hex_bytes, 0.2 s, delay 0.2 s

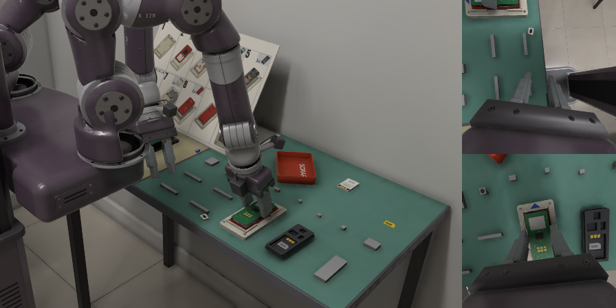R 88 680 980, 23 94 24, 74 -1 -67, 44. L -130 649 1060, 27 86 -43, -84 0 -54, 33. Base. Camera 715, 2 49 87, 100 -4 0

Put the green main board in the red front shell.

8007FD8128008008005F1800800800800800800A63800800800
